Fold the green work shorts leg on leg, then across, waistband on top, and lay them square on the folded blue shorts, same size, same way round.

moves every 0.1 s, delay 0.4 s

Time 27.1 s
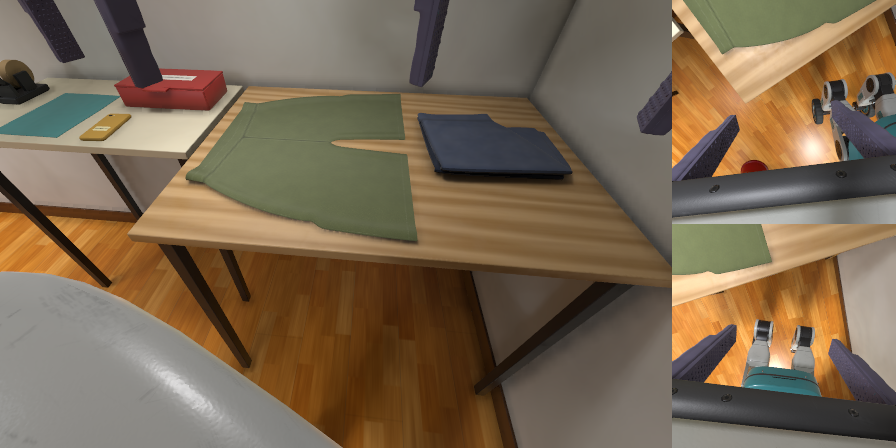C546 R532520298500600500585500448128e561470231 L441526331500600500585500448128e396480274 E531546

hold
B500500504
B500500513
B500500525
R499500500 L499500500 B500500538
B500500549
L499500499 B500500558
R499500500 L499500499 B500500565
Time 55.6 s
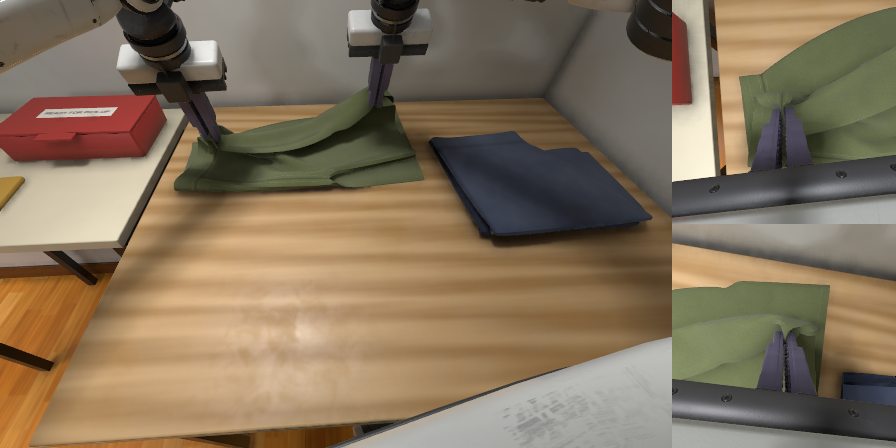C550 R522574396499594535600500505004e570510314 L443578370496595532599500512006e414523280 E484550

R502477474494500499500 L501489485496500499500
R501476472494500499500 L500488485496501499500
R502475471494500500500 L501488485496501500500
R502475471494500500500 L501489485496501500500
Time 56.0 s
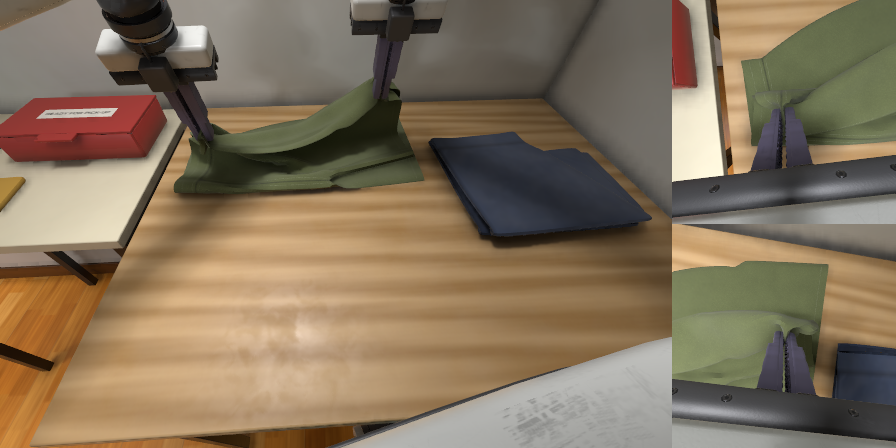C550 R522565385499596528600500505004e574504311 L443573363497596527599500512006e411520278 E484550

R502475473494500499500 L501489485496501500500
R502477474494500499500 L501490486496501499500
R502480476494500499500 L501492488496500499500
R502484479494500500500 L500493489496500500500
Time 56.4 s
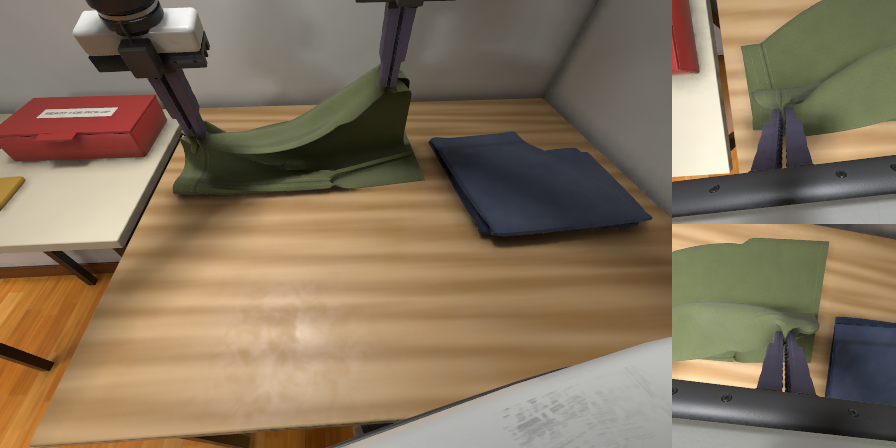C550 R523554373499598520600500505004e577498307 L443568356498598521599500511006e410517277 E484550

R501489484493500500500 L500495491496501500500
R501492488494500499500 L501497494496501500500
R500497492496500499500 L501500495496500500500
R500501494498501500500 L500502496
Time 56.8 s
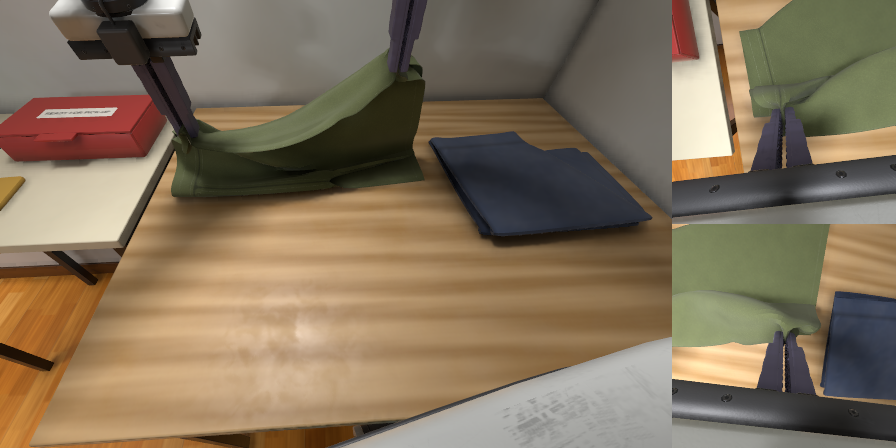C550 R524544361500599512600499505004e578493304 L443563350499599516600500510006e409515276 E484550

R500505495498501500500 L500504497499500500500
R500506497 L500506498499500499500
R501507498499500500500e502499499 L500507498498500499500
R501508499499500500500 L500507499
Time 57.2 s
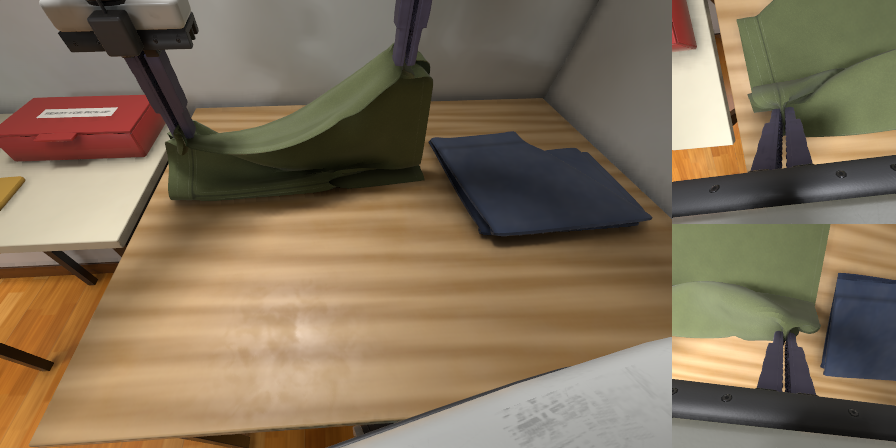C550 R524540356500600504600500506004e577492304 L444562347499599510600500509006e410514276 E484550

R500508501 L500506500
R500510503501500500500 L500506502
R500511507 L499507504e501499500
R499512510502500500500 L500507505e502500500
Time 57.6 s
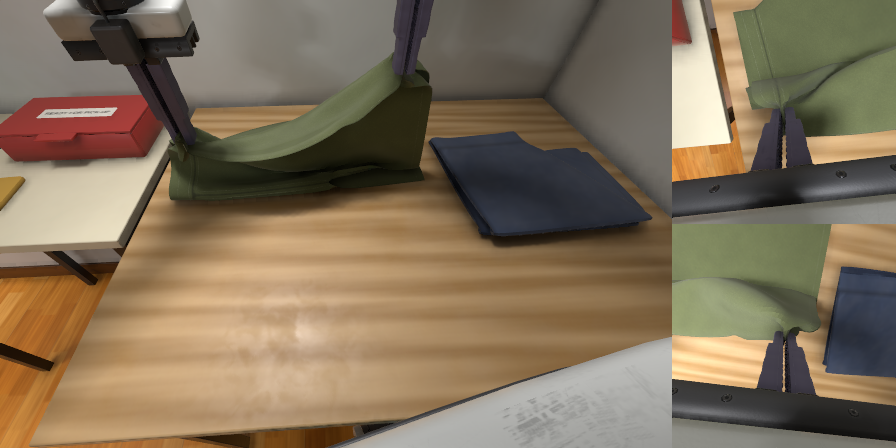C550 R524543354500600501600500505004e578493304 L444564346500600508600500509006e409515276 E484550

R499514513 L500507507501500501500
R499515515502500500500 L500508508
R499516517502500500500 L499507509501499500500
R499516518502500500500 L499507509
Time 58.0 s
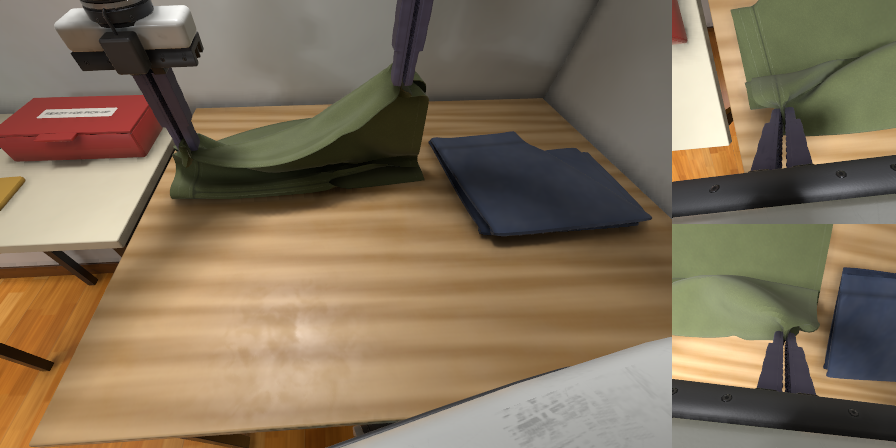C550 R524547355500600501600500505004e579494305 L444568347500600507600500509006e409516277 E484550

R499516519502500500500 L499508509501500500500
R499517520502500500500 L499508510
R498517520502500500500 L499507510501500500500
R499516519502500500500 L500507510
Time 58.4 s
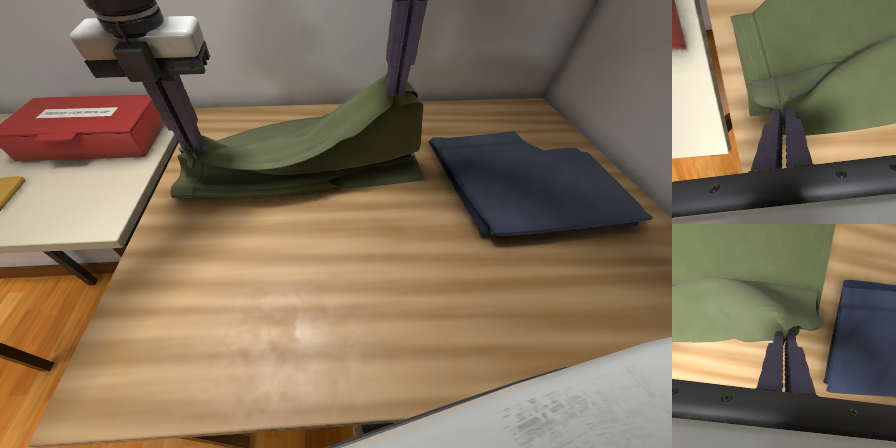C550 R524554361500600504600500505004e577498307 L443571350499600508600500509006e412518278 E484550

R499515518503500500500 L499508509501499500500
R499515518 L500508509
R499515517503500500500 L500507509502500501500
R499515517504500500500 L499507509503500501500
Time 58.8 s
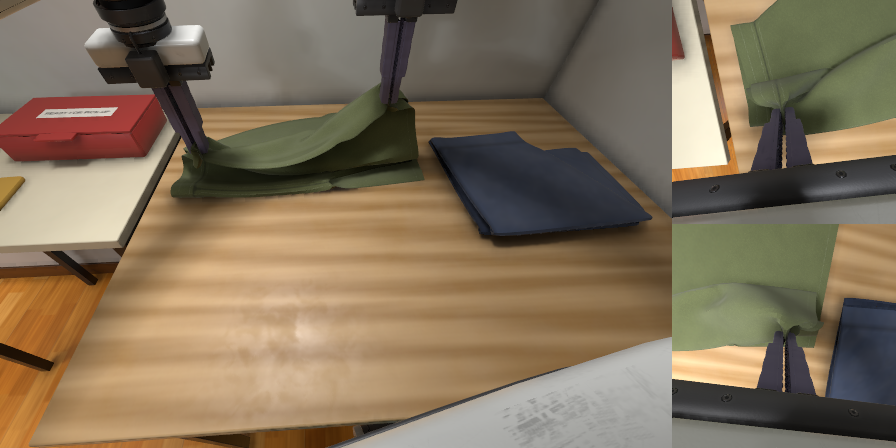C550 R523561370500600506600500505004e573502310 L443574354499600509600500509006e415520280 E484550

R499515518504500500500 L499507509
R498515518503500501500 L499508510502499500500
R499516519504500501500 L500509510
R499516520504500500500 L499508509502500500500
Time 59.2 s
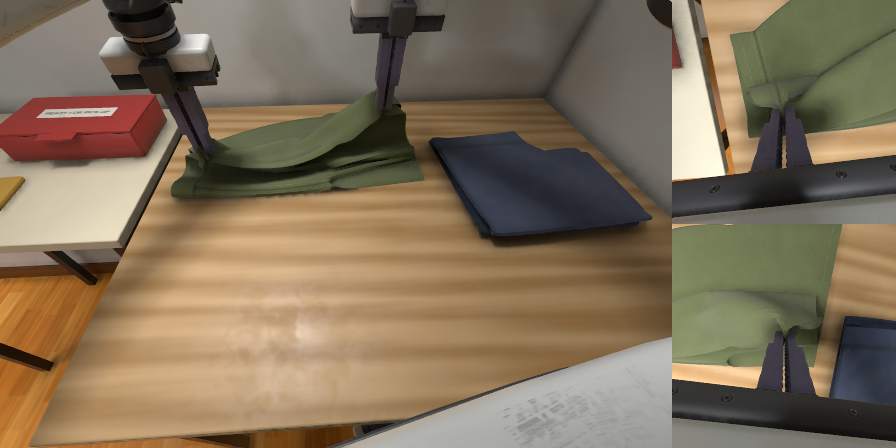C550 R523568378500600509600499505004e569506313 L443578358499599511599500510006e418522281 E484550

R499516519504501500500 L500507510503500500500
R498516518504500500500 L499508510
R499514517504500500500 L500507509502500501500
R499512516503500500500 L500506508503500501500
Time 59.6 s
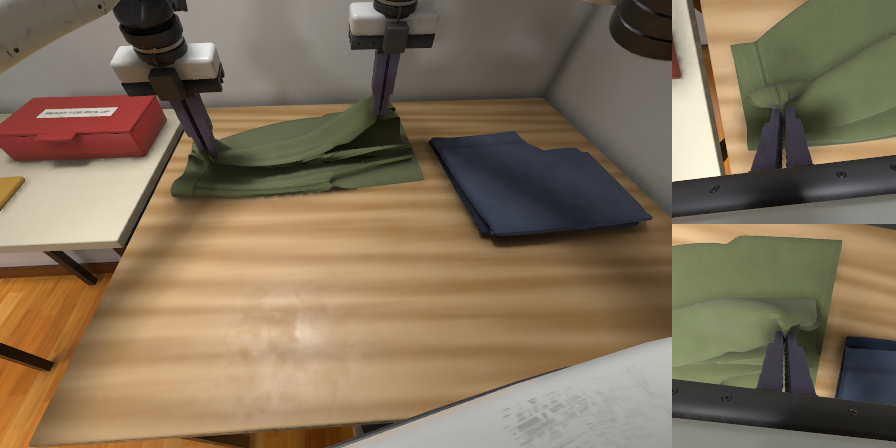C550 R523575386499599514600500506004e566511315 L443581363498599513599500511006e420524283 E484550

R498510513503500500500 L499505507
R499509511504500500500 L499505506502499500500
R500507508504500500500 L500503504502499500500
R500504505503500500500 L500502502502500500500
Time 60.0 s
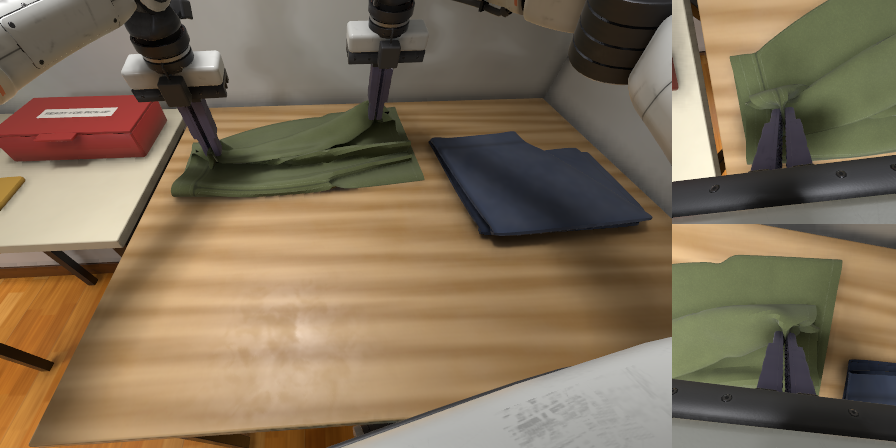C550 R522582394499598519600500505004e561517317 L443585367498599516599500511006e423526284 E484550

L500501501
hold
hold
hold
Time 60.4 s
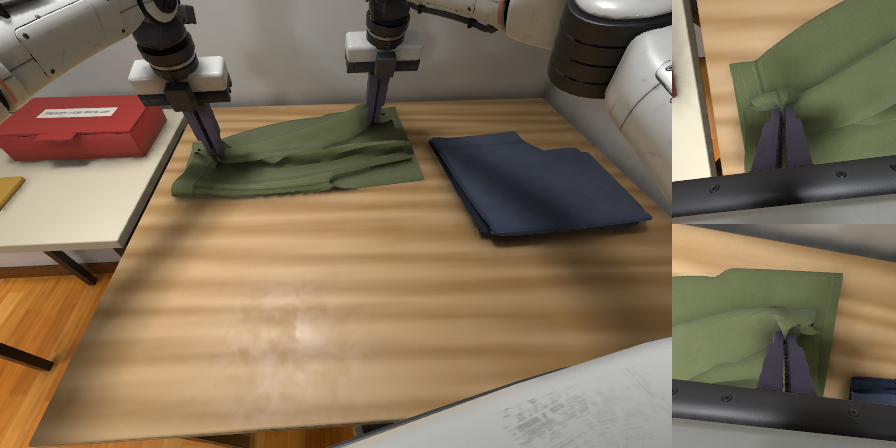C550 R522586399499597524600499505004e559520317 L442587369497598520599500512006e424527284 E484550

R500497498 L500499499499500500500
R500494496498501500500 L500498497498500500500
R501490492497501500500 L501495495
R501486488497500500500 L500493494498500500500
R502482485497500500500e508484496 L500491491
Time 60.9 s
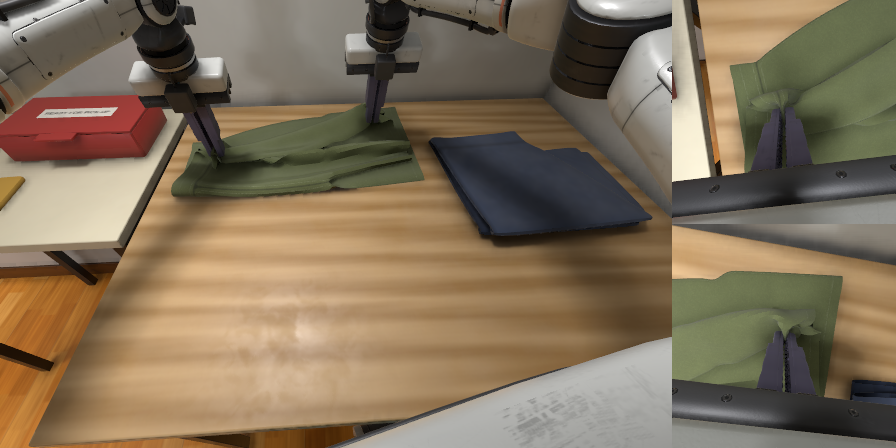C550 R522587400499597525600499506004e560520317 L442587370498598521599500512006e423527284 E484550

R502479482497500500500 L501490490498501499500
R501477479496500499500 L500489489498501499500
R502475478496500499500 L500489488498500500500
R502474477497500500500 L500489487498500500500e491491496
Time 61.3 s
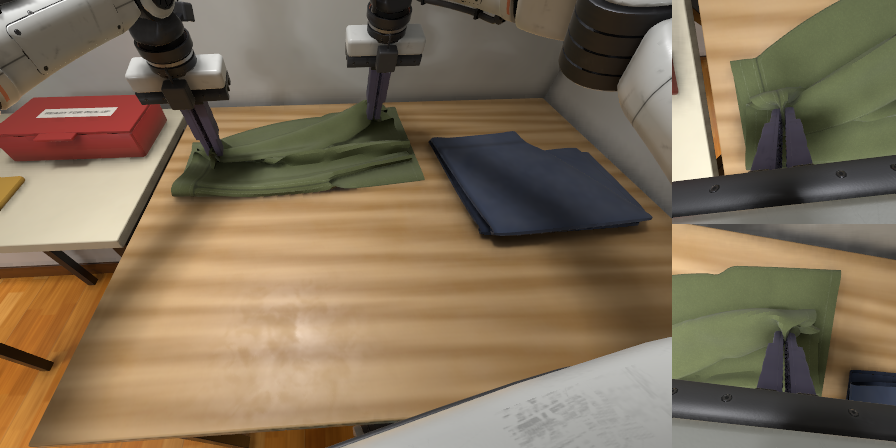C550 R522582396499597522600500505004e561517317 L442585368498598518599500512006e423526284 E484550

R502474476497500500500 L500488486497500500500e492490494
R502476476496500500500 L501488486
R502477477496500500500 L501489487498501499500
R502479478496500500500 L500490488498501499500
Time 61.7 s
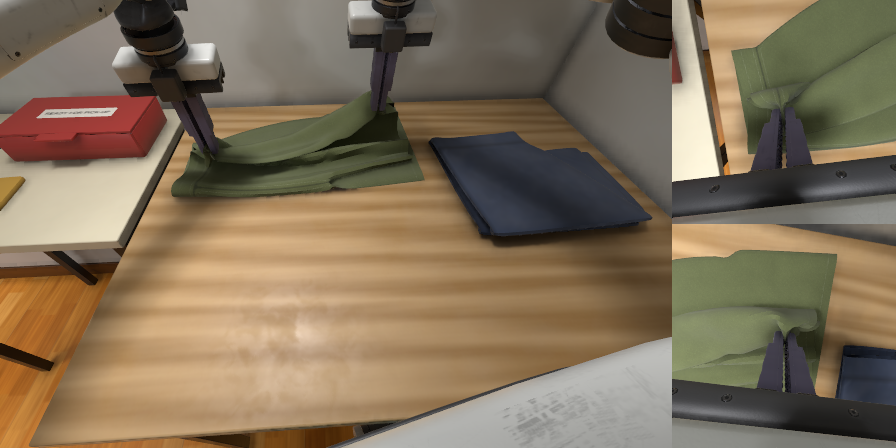C550 R522572388500598518600499505004e566509314 L443580363498599515599500511006e419524282 E484550

R502481479497500499500 L500491488497500500500
R502483479497500499500 L501492489497500500500
R502484479497500500500 L501492489498501500500
R502485478497501500500 L501492488498501500500
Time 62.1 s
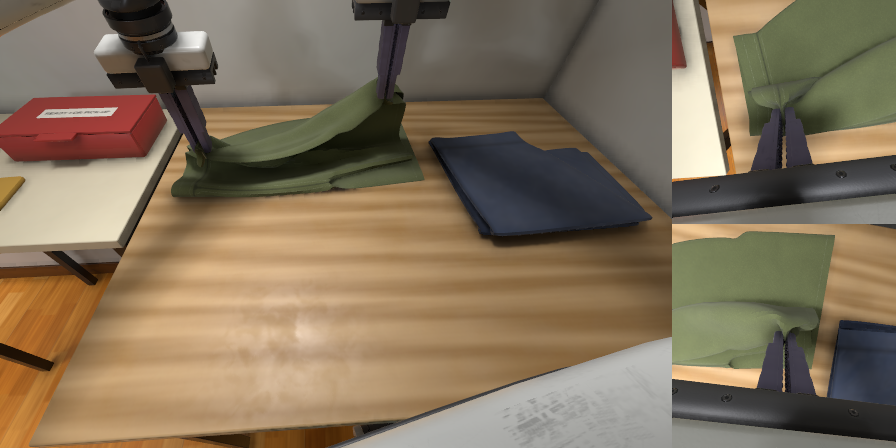C550 R523561377499599513600500505004e571502311 L443575357499599513599500510006e415520280 E484550

R502485477496500500500 L501491488498501500500
R501484475496500500500 L500492487498501500500
R502484475497500499500e507489491 L500492487498501499500
R502485475497500499500e507489490 L501492487498501499500
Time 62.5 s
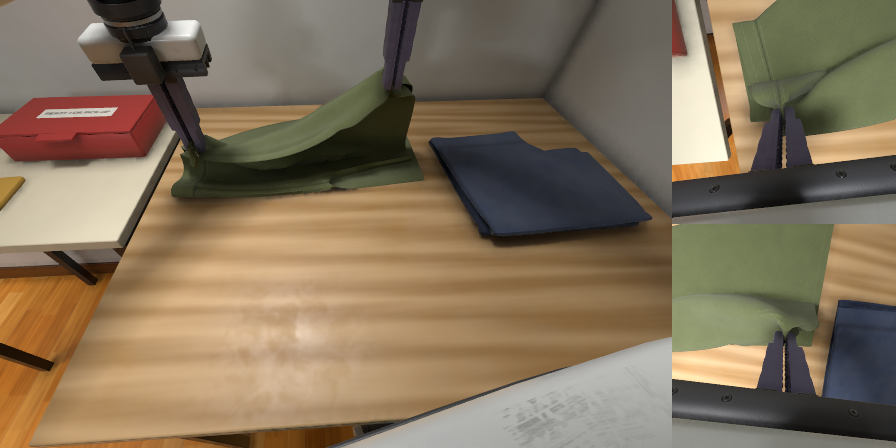C550 R524553368500600509600500505004e575498308 L443572352499600509600500510006e412518279 E484550

R502485475497500500500e508491492 L501492487498501500500
R503486476497500500500 L501492488
R502487477496500500500 L501493488498500500500
R501489479496500499500 L501494489498501500500
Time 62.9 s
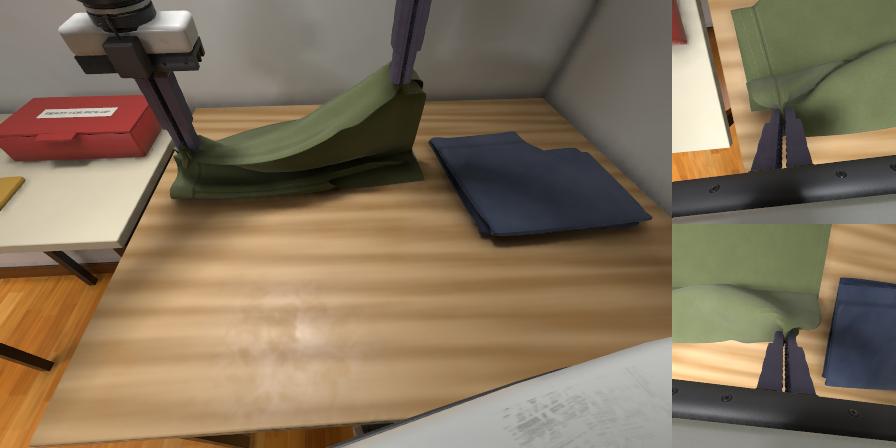C550 R525546357500600505600500505004e579494304 L443568346499600507600500508006e409517277 E484550

R502490481497500499500 L500495491498501500500
R502491484497500500500 L500495492498501500500
R501493487497501500500 L500496494498501500500
R501495491497500500500 L500497496498501500500
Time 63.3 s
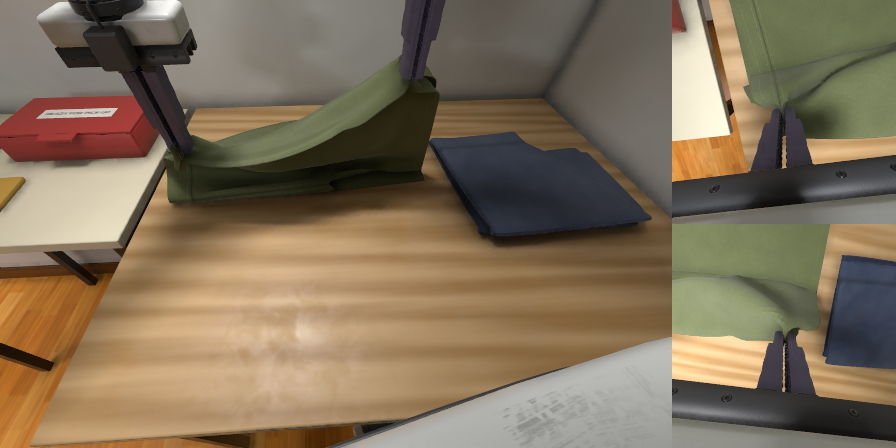C550 R525540346500600500600500505004e583491301 L444565341500600504600500507006e407515275 E484550

R500497494497500500500 L500498497498501499500
R500498497
hold
L500500500
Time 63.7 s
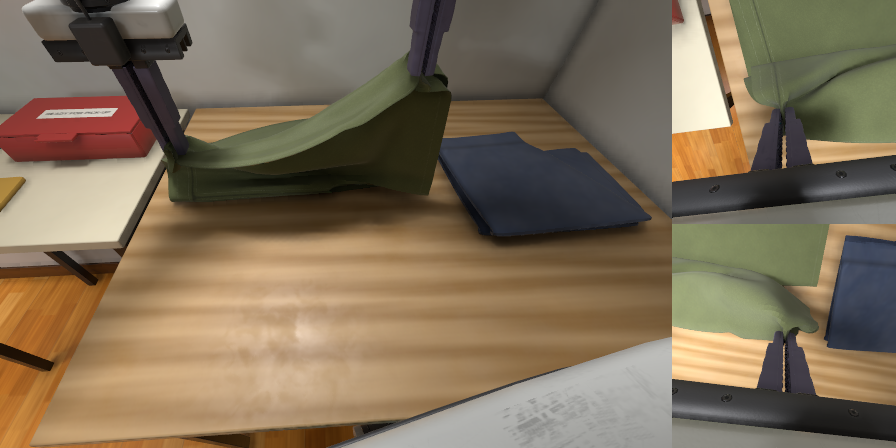C550 R526537339500600496600500505004e584490299 L444563337499600502600500506006e406515274 E484550

hold
hold
hold
hold
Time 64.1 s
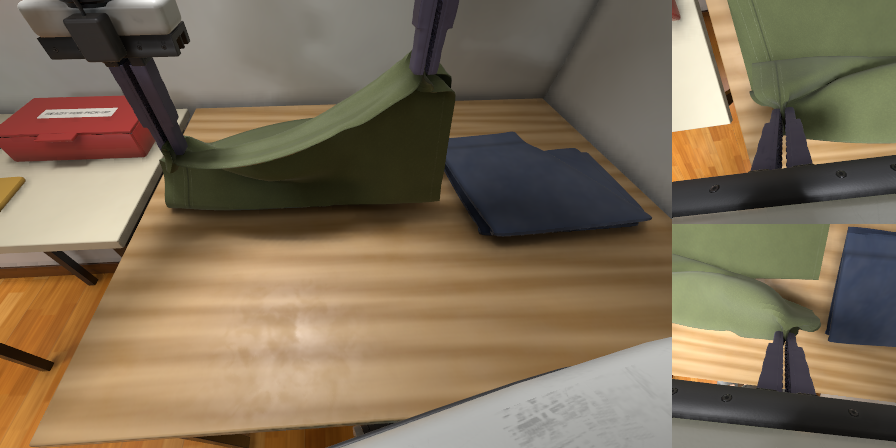C550 R526536337500600493600500505004e584490299 L444562336500600500600500505006e406514274 E484550

hold
hold
hold
hold
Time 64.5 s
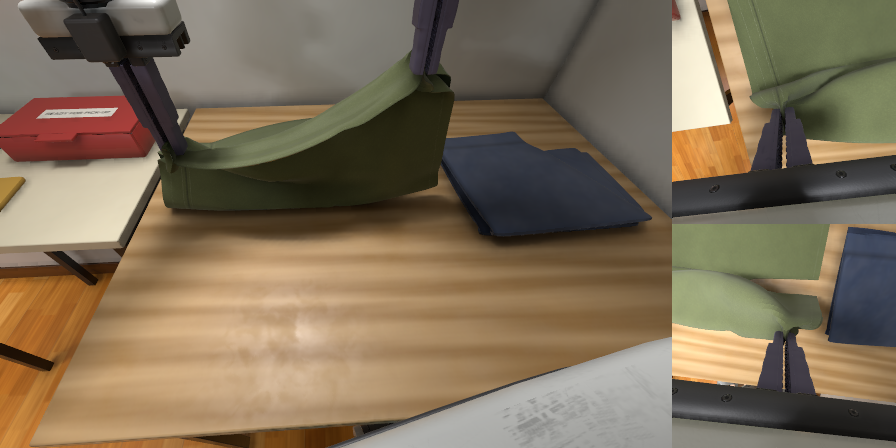C550 R526536337500600493600500505004e584490299 L444562336500600500600500505006e406514274 E484550

hold
hold
hold
hold
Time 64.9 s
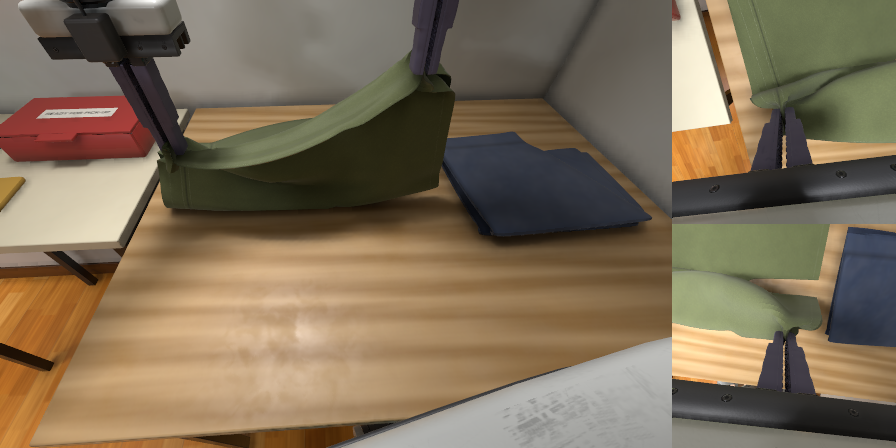C550 R526536337500600493600500505004e584490299 L444562336500600500600500505006e406514274 E484550

hold
hold
hold
hold
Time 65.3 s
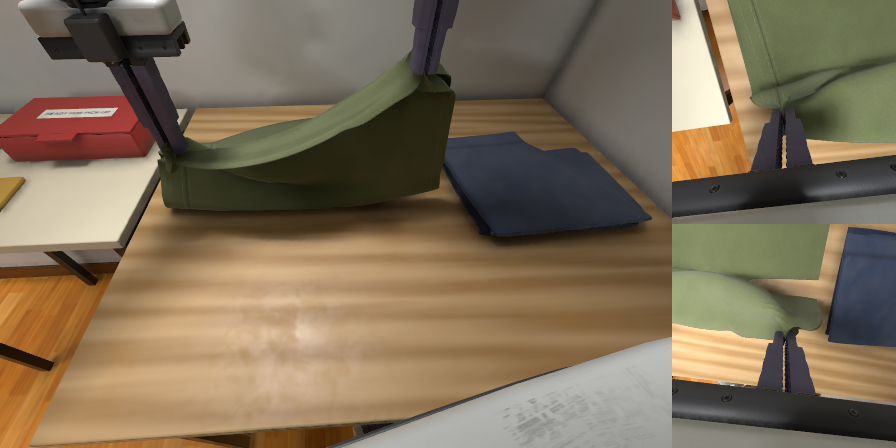C550 R526536337500600493600500505004e584490299 L444562336500600500600500505006e406514274 E484550

hold
hold
hold
hold
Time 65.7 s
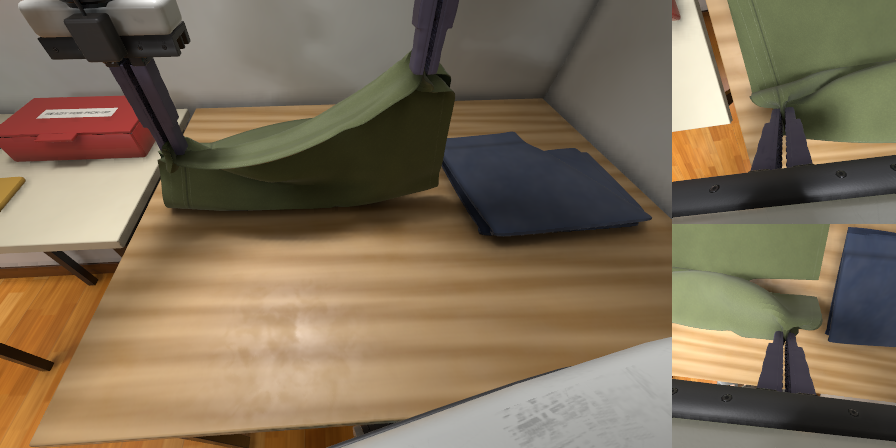C550 R526536337500600493600500505004e584490299 L444562336500600500600500505006e406514274 E484550

hold
R500502502 L500501501
R500504504501500500500 L500502503501499501500
R499506507502500500500 L500504505
R499508510502500500500 L500505506
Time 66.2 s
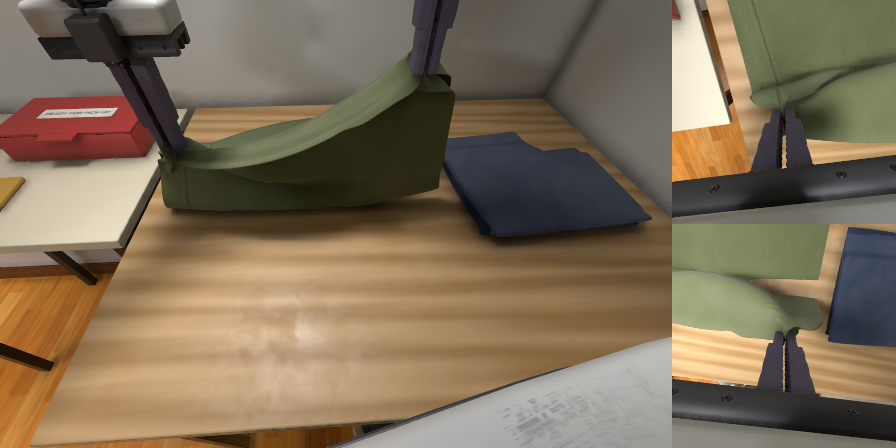C550 R526536337500600493600500505004e584490299 L444562336500600500600500505006e406514274 E484550

R499510512502500499500 L499507508
R499511513502500500500e496501502 L499508509501499500500
R498511514502500500500 L500507509e504500502
R498511514502500500500 L499506508
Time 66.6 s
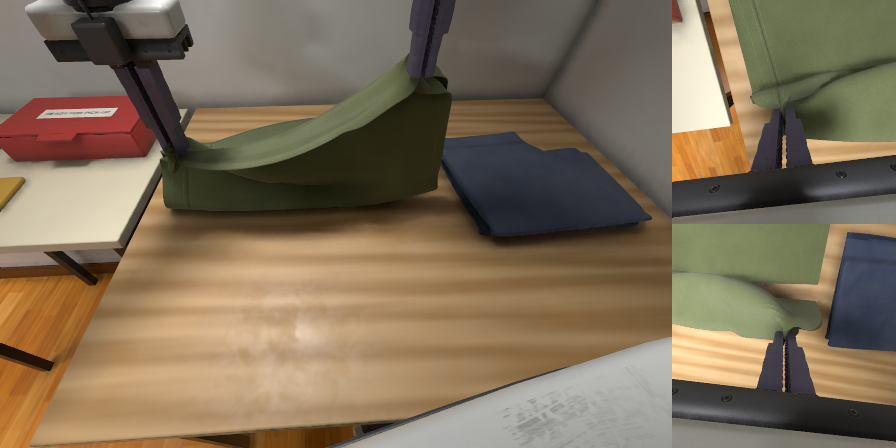C550 R526538340500600495600500505004e584490300 L444563338499600501600501506006e407515275 E484550

R499512513502500500500 L499506508501500500500
R499512514502500500500 L500507508501499500500
R499512515502500500500 L500506508502499500500
R499513515502500500500 L500506508
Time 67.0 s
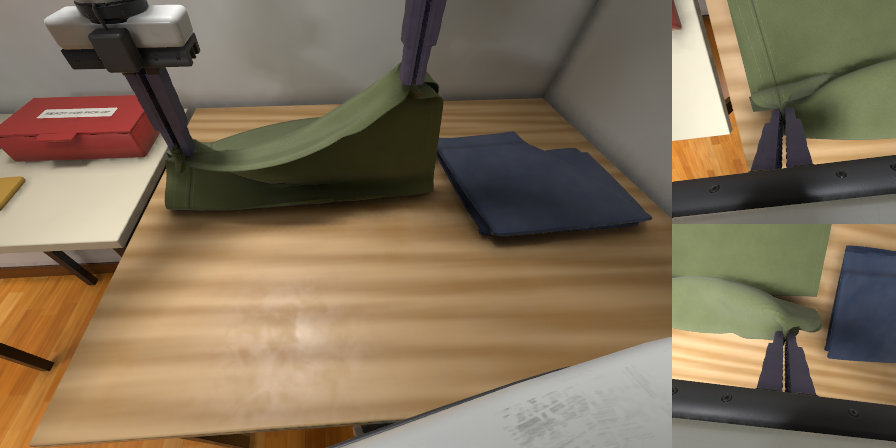C550 R525543346501600497600499505004e582492301 L444566342499600501600500507006e409516276 E484550

R498514516502500500500 L499507507
R499514517502500500500 L500507507501499500500
R499515517502500500500 L500507508
R499515517502500500500 L500506508
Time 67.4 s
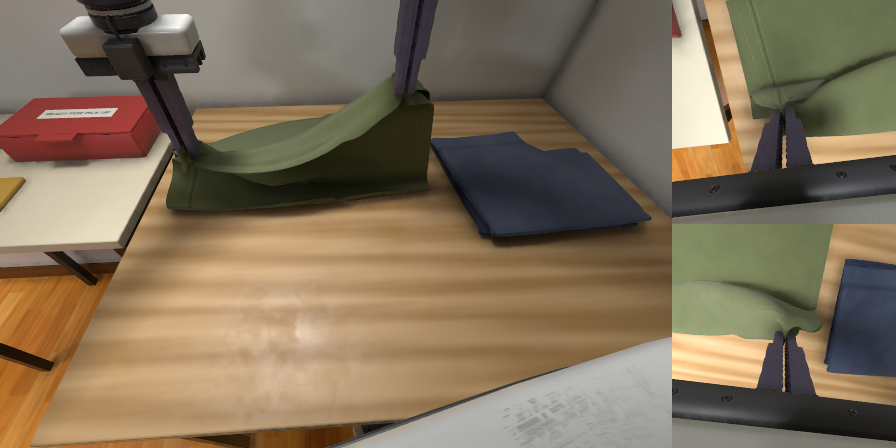C550 R525548352501600500600499505004e581494304 L443569345500600503600500508006e410517277 E484550

R498515518503500500500 L500506508501499500500
R498516518 L499507508502499500500
R499516517502500501500 L499507507
R499515517502500501500 L500507507501500501500
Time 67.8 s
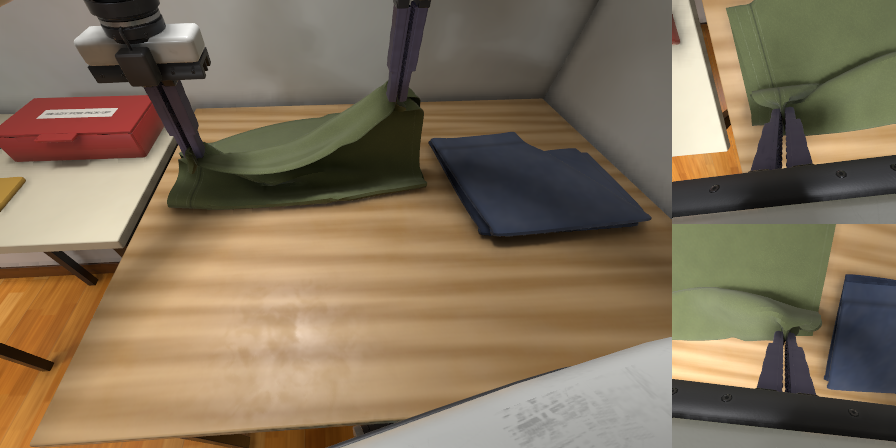C550 R524555359501600502600499505004e578497307 L443573349500600504600500509006e412519279 E484550

R499514517502501500500 L500506508501499501500
R499514517502500500500 L499506508502499500500
R499515517503500500500 L500507508
R498515517503500500500 L500507508502500500500
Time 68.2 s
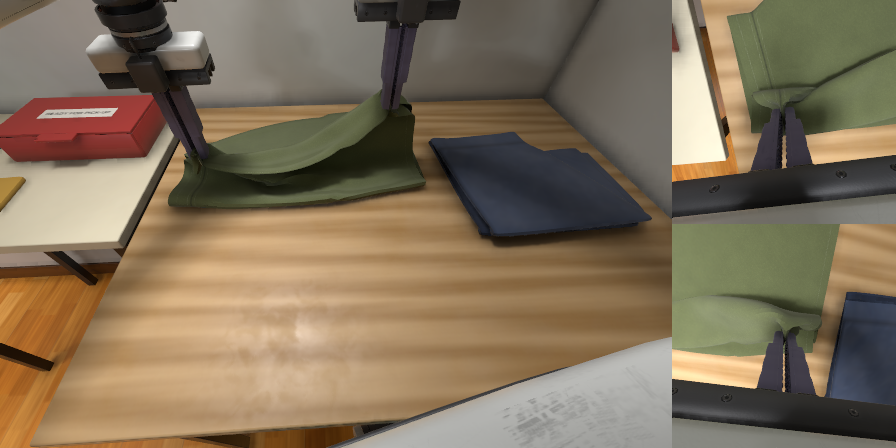C550 R524562367500600505600500505004e575501309 L443576352500600506600500510006e414520280 E484550

R498515518503500500500 L500507509
R499516520503500500500 L498508510502500500500
R499517520503500500500 L499508510502499500500
R498517520503500500500 L500508510502499501500
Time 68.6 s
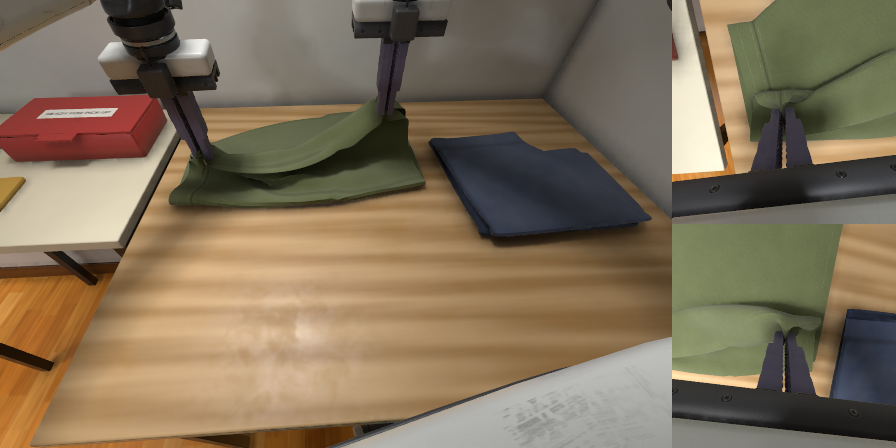C550 R523569375500600508600500505004e572506312 L443579356499600508599500510006e416522281 E484550

R499517520504500500500 L500507510
R499516519504500500500 L499507509502500500500
R499514518503500500500 L499507508502500500500
R498513516503500500500 L499507508502500500500
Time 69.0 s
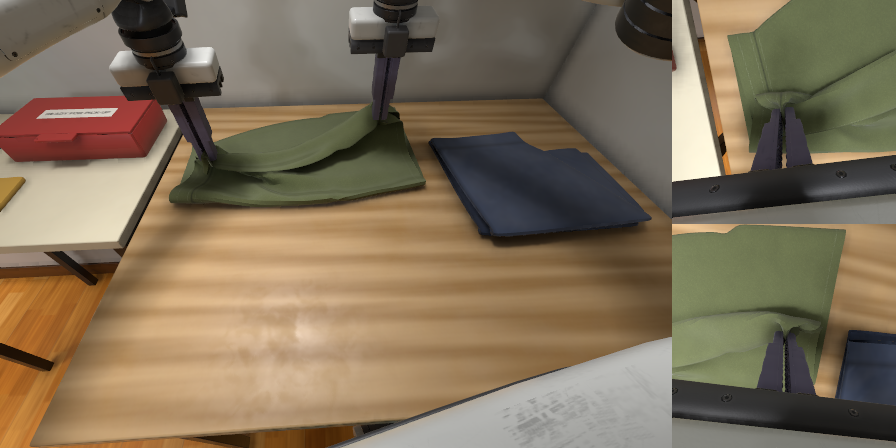C550 R523576383500599511600500505004e567511315 L443582360499599510599500511006e419524282 E484550

R499511514503501500500 L500505507502500500500
R500509511503501500500 L500504506
R499507508503500500500 L500503504502499501500
R499504505503500500500 L500502503
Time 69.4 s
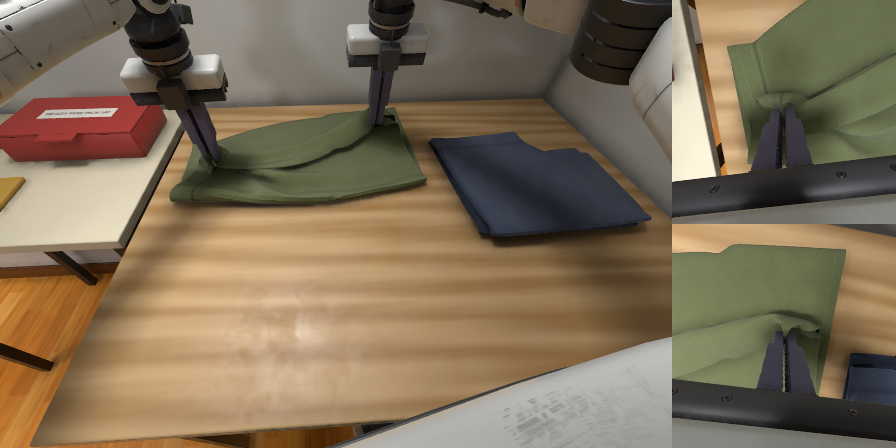C550 R522583392500599515600499506004e562516317 L443585364499599513599500511006e422526284 E484550

R500501502502500500500 L499501501501500500500
hold
L500500500
hold
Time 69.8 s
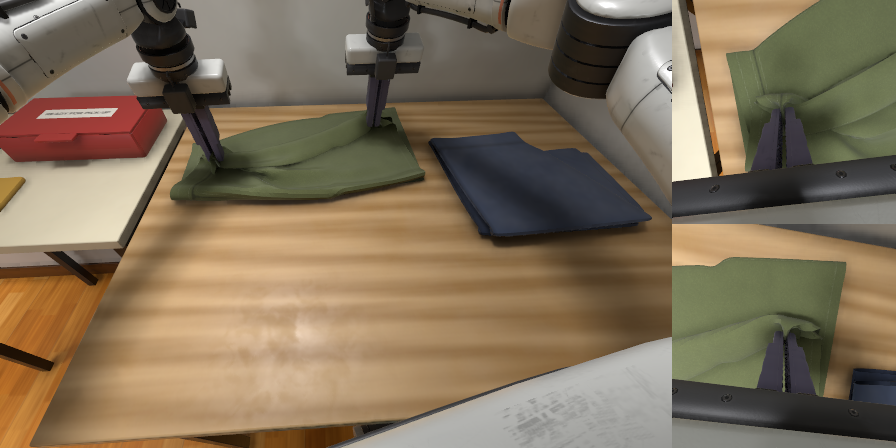C550 R522587396500598520600499505004e559520317 L443587366498599515599500512006e423527284 E484550

hold
R500500501501500500514 L500500500501500500512
R501500501501500500522 L499500501501500500520
R502501501501500500500 L497500502501500500500
R503501502502500500530 L497501502502500500528
R503501503 L497501502
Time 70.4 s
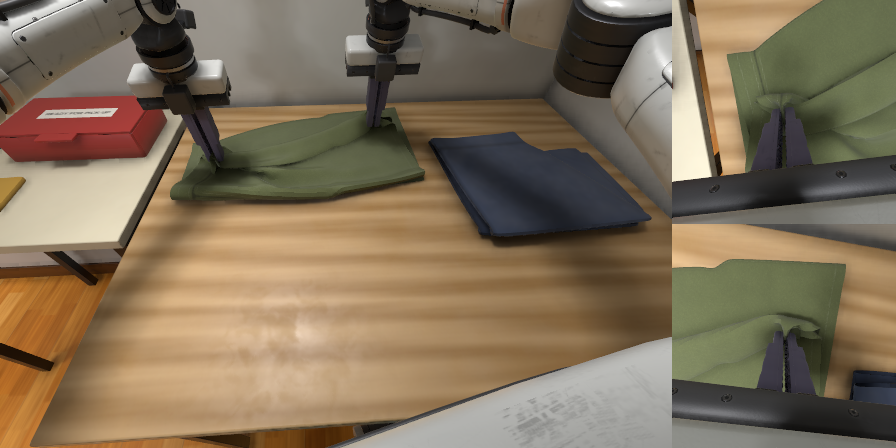C550 R522587396500598521600499505004e560519317 L443587366498599516599500512006e423527284 E484550

R503501503501500500521 L496500502501500500519
R504502504502500501500 L496500504502500500500
R506501506502500500508 L494501506502501501509
R506501508502500500500 L493501507502501501500
